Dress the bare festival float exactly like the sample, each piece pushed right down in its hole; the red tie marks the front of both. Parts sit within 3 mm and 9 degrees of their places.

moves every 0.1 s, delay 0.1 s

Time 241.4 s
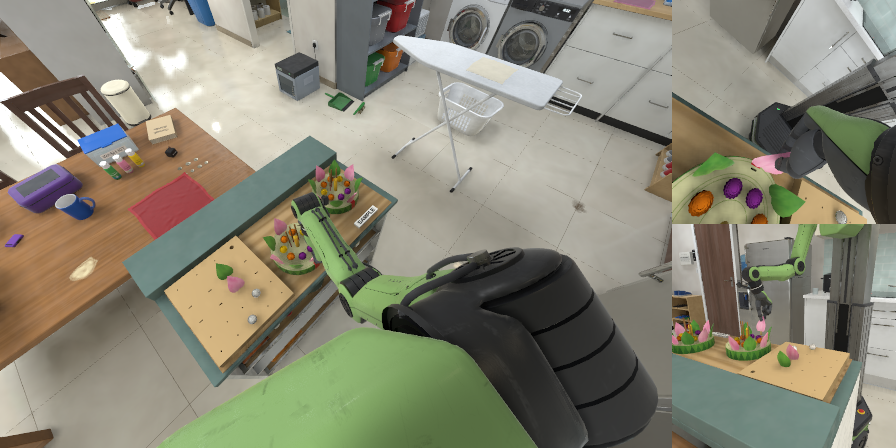C558 R484689338469594511565530430000t515539624i516556625m507545563r490543556e515627287 E472558

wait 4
R499500500
hold
hold
hold
R500500501
R498501503
R497501504
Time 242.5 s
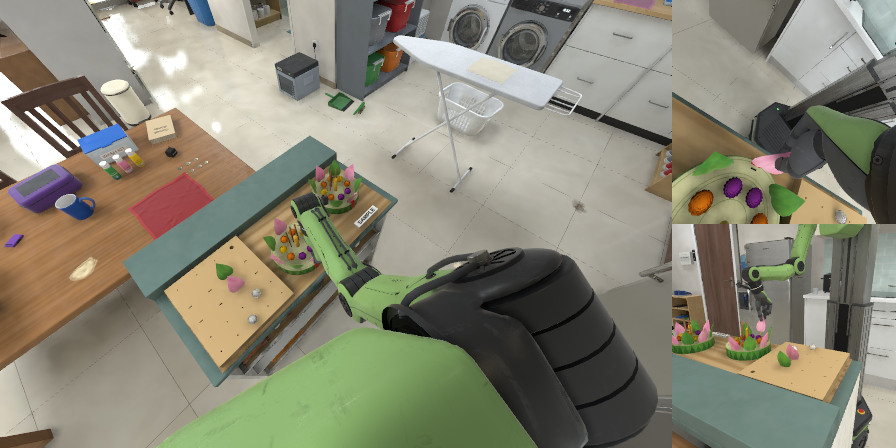C558 R484689338469594511565530430000t515539624i516556625m507545563r490543556e514627287 E472558

R496501504
R497502504
R499502503
R500503501
R500503499
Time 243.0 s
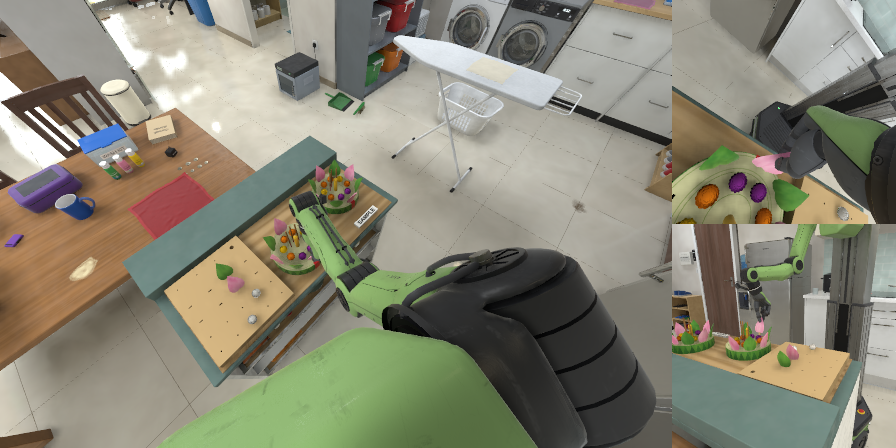C558 R483690340469594511565530430000t515539624i516556625m507545563r490543556e513625289 E472558

R500504499
R500504499
R500504500
R500504500
R500505500
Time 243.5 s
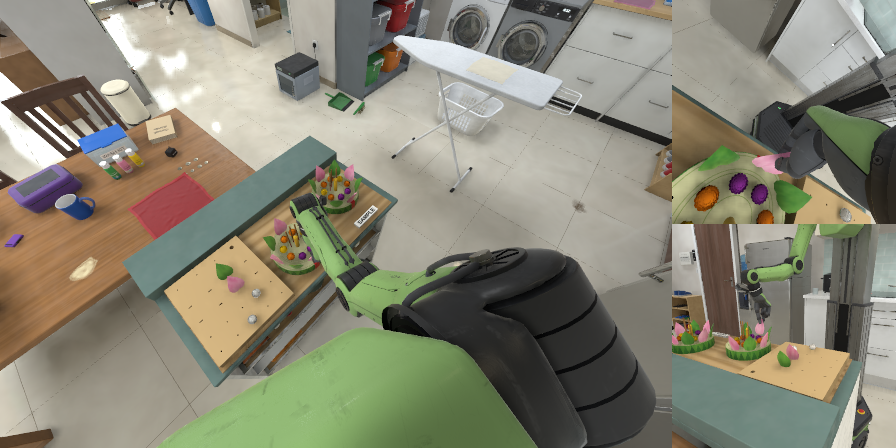C558 R483692340469594511565530430000t515539624i516556625m507545563r490543556e513625289 E472558

R500505500
R500505500
R500506500
R500506500
R500506500
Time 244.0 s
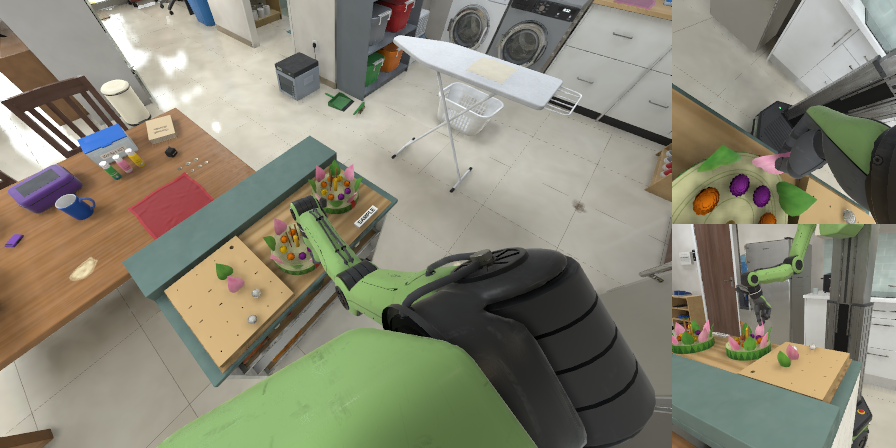C558 R483695340469594511565529430000t515539624i516556625m507545563r490543556e513625290 E472558

R500505500t502510497i502489496
R500505500
hold
hold
hold
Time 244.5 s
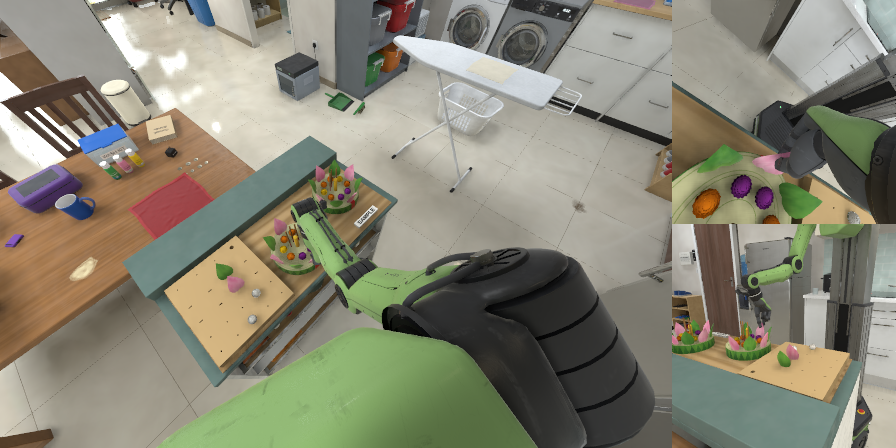C558 R483697340469594511565530430000t515539624i516555625m507545563r490543556e512625291 E472558

R500501500500500500500t502509497i501491497
R500500500t501504499i501496499
Rt500499500i500501500
R500499500t500498500i500502500
R502495498t500497500i499503500
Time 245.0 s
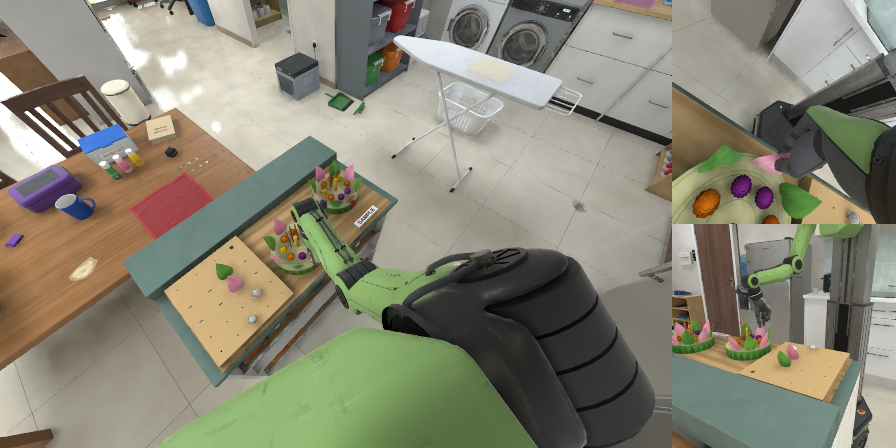C558 R483697340469594511565530430000t515537624i516557625m507545563r490543556e513625290 E472558

R503489497t500496500i499504500
R505484495t500495500i499504500m500499504r500499504
R506481495501499501500r500497506
R507477498502493503500i500502500m500499508r500497507
R508474503504485506500m500500505r500499506
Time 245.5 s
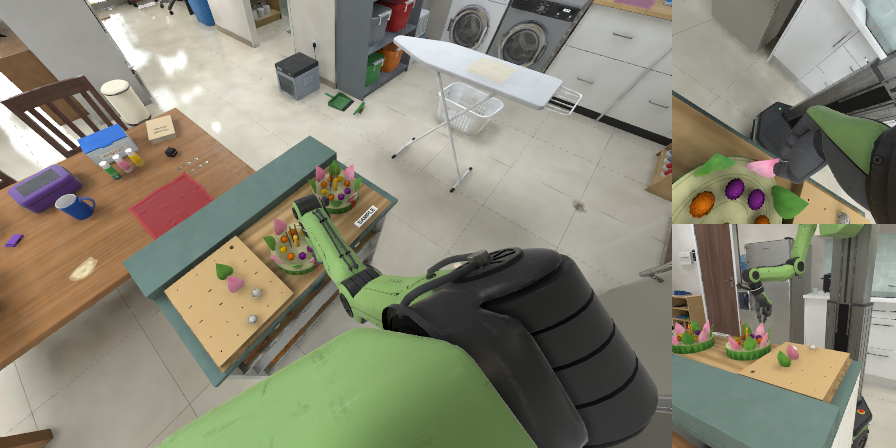C558 R485689338467594512566531431006t515532624i515562625m507544566r490541560e515627286 E472558

R513472511507474509500m499500504r500500504
R518474518509465509500m499500502
R523479525506459506500m500500502r500500501
R525484529502456502500m500500502r500500501
R525490531500455501500m500500502
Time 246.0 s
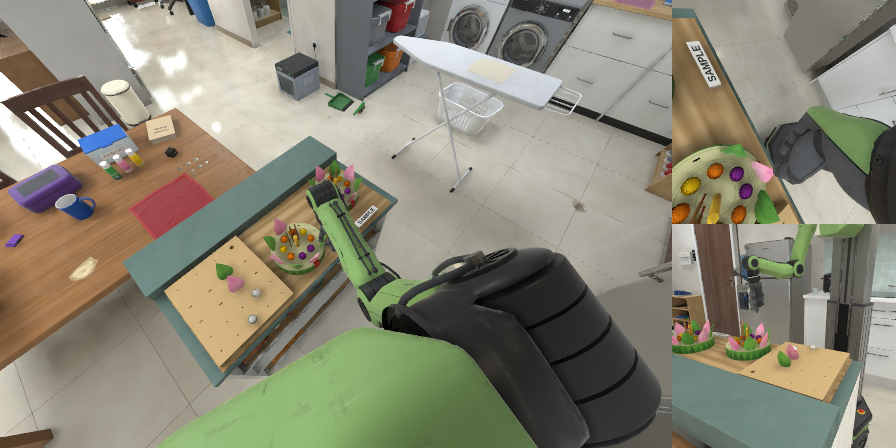C558 R493677346453588498586546479006t515531624i516562625m506544572r490540565e524629285 E472558

R524494530500455500500m500500502
R523497528501454500500
R522498526501454500500
R522499526501454499500
R522499527501454497500
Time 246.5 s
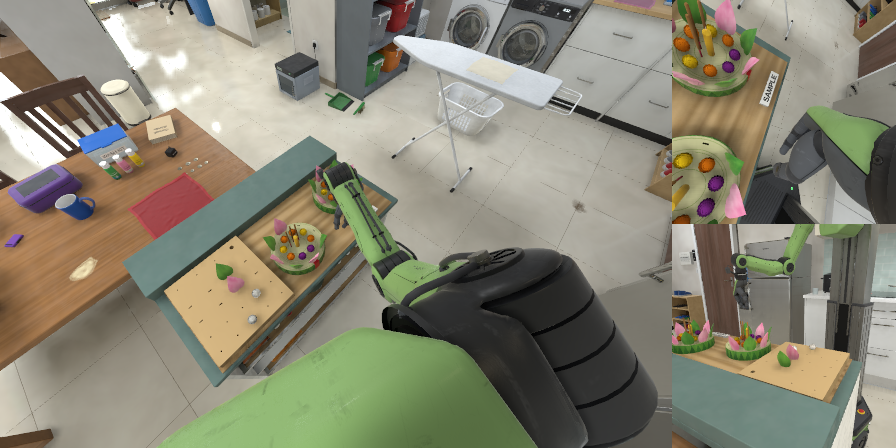C558 R505674359469588464575546548006t515531624i516562625m506544574r490540566e532625296 E472558

R523499528501454496500
R523499528501455495500
R524500528501459494500
R523500526501465494500
R519500521501475495500
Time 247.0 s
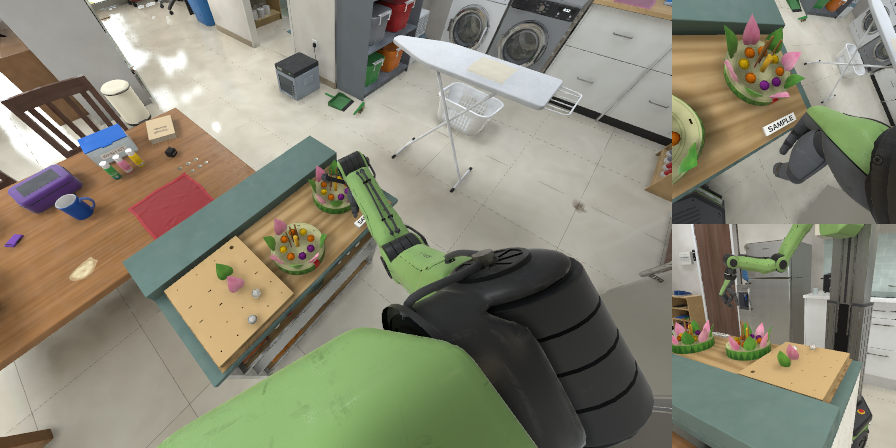C558 R519674373510589456523541588006t515531624i516562625m506544574r490540566e537621304 E472558

R514500515500485496500
R508500507500493498500
R503499502
hold
hold
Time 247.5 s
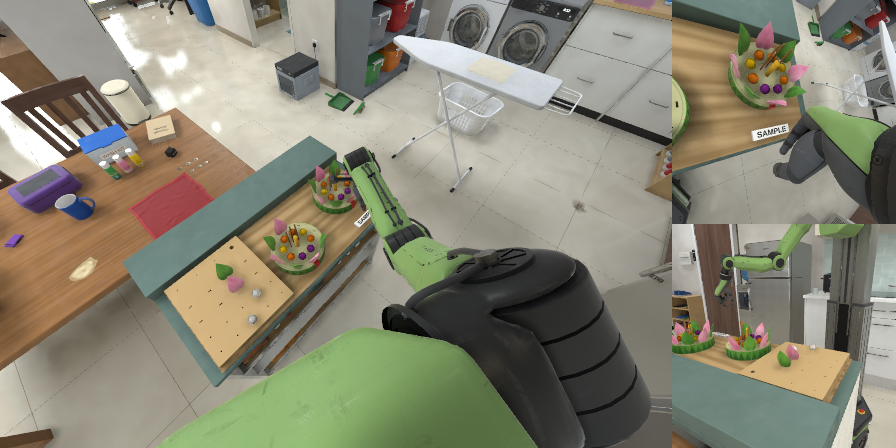C558 R524674379522588459507540591006t515531624i516562625m506544574r490540566e538618308 E472558

R500500500 B500500502
B500500509
B500500521
B500500533
R498500500 B500500542
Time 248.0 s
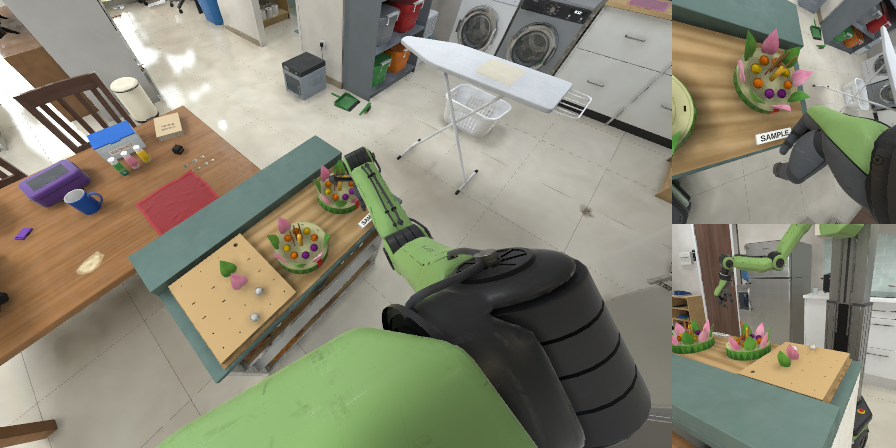C558 R524674379522589459507540591006t515531624i516562625m506544574r490540566e539618307 E472558

B500500551
B500500560
R499499500 B500500568
R499499500500499500500 B500500574
B500500578
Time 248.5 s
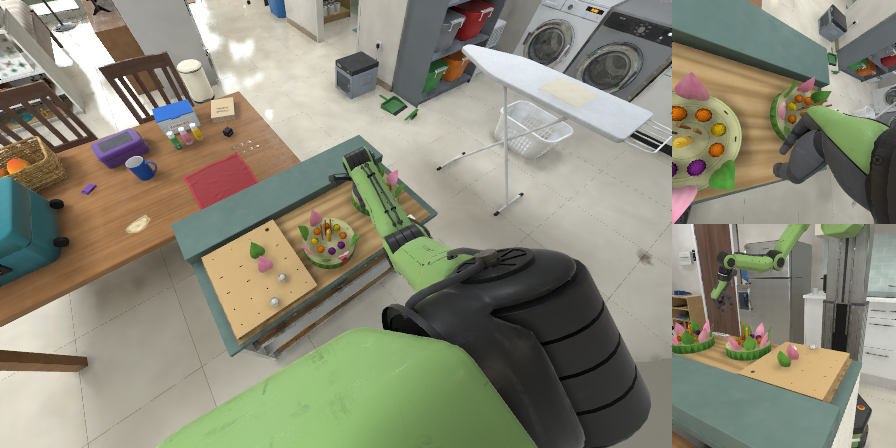C558 R524674379522589459507540591006t515531624i516562625m506544574r490540566e540618307 E472558

R499500499 B500500582
B500500584
B500500584
B500500583
B500500580
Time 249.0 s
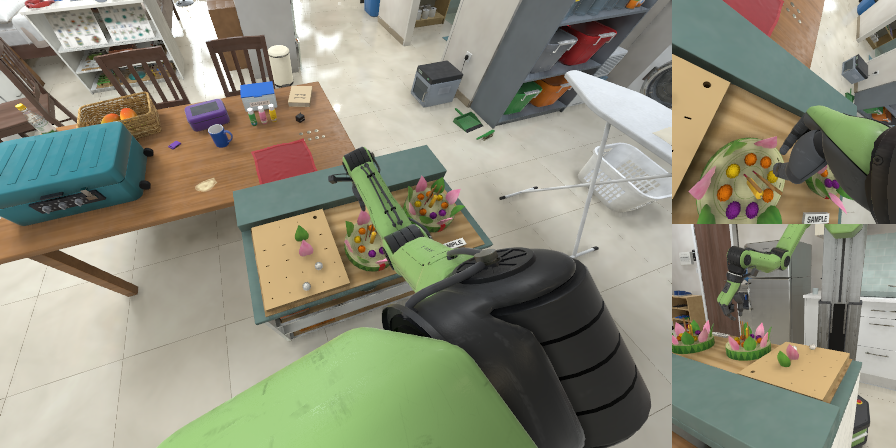C558 R524674379522589459506540591006t515531624i516562625m506544574r490540566e541618307 E472558

B500500575
R500500500 B500500570
B500500563
B500500555
B500500546
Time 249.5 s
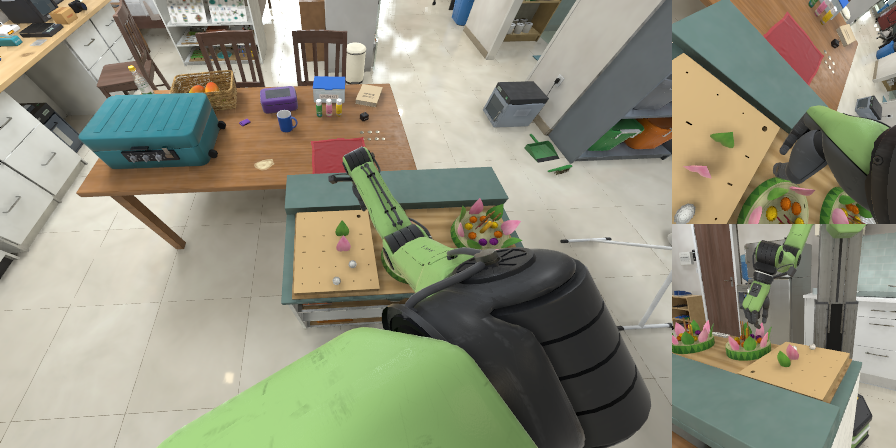C558 R524674379523588459506540591006t515531624i516562625m506544574r490540566e540618307 E472558

R501500500 B500500536
B500500525
B500500514
R501500499500501500500
hold
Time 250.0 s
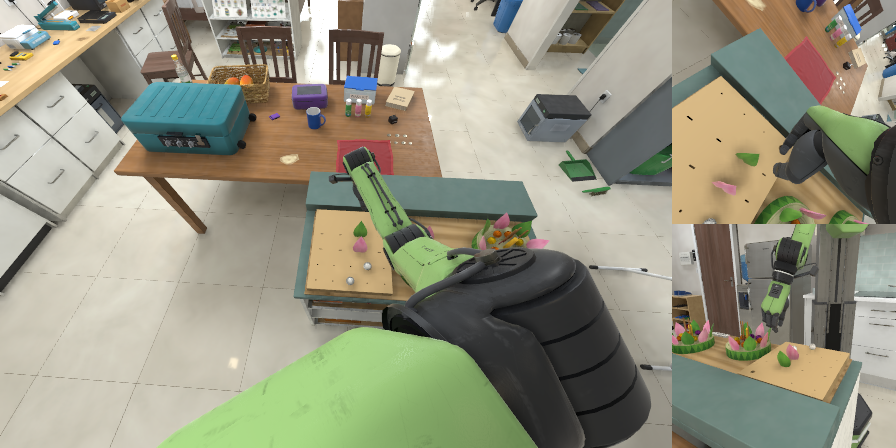C558 R524674379523588459506540591006t515531624i516562625m506544574r490540566e539618308 E472558

hold
hold
hold
R500500500
R500504500e500504500
R500512500e500512500
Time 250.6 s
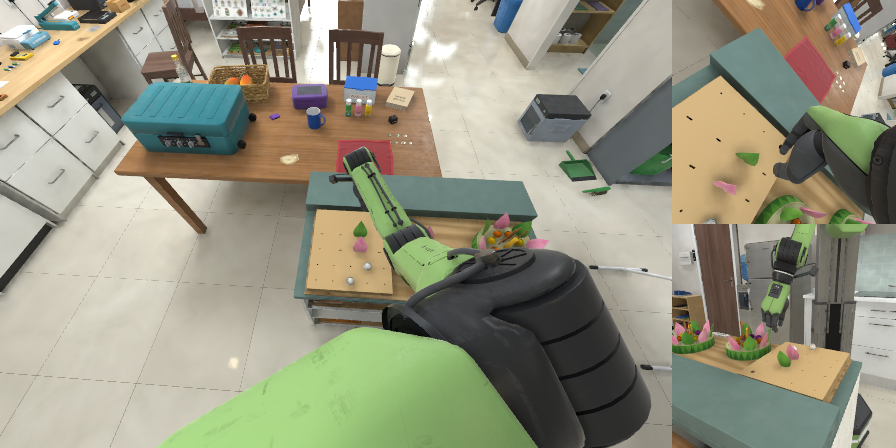C558 R524674379522588459507540591006t515531624i516562625m506544574r490540566e539618308 E472558

R500521500e500520500
R500526500e500523500
R500527500e499523500
R499524500e500522500
R499518499e500522500
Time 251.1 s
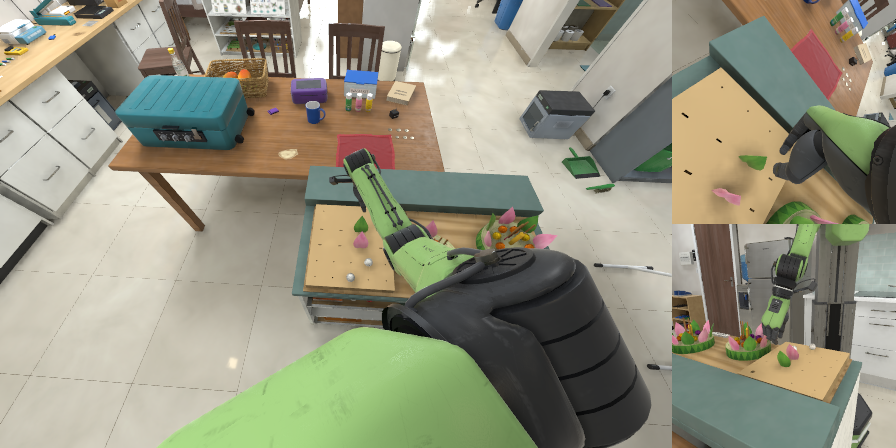C558 R525676379522588459507541591006t515531624i516562625m506544574r490540566e538617307 E472558

R499509500e501516500
hold
hold
hold
hold
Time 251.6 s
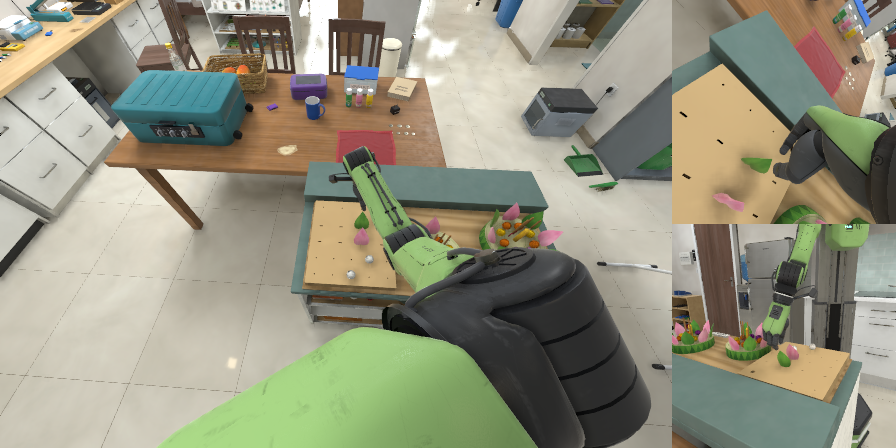C558 R524674379522588459507540591006t515531624i516562625m506544574r490540566e539618308 E472558

R500508498t500498500i499502500
R499515497500500501500
R499519494
R499518493
R500517492
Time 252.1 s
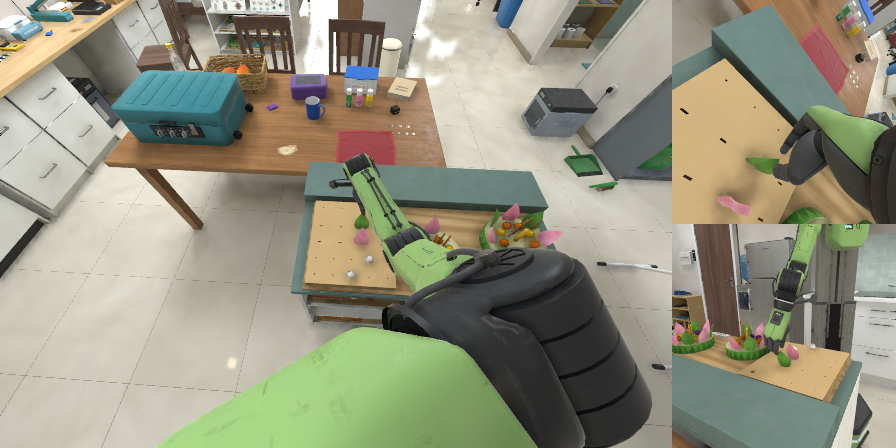C558 R524679378522589459507540591009t515530624i515564625m506544574r490540566e538619306 E472558

R500515494500499501500
R499509497
R499503499500500500500
hold
hold
Rt500504500i500496500
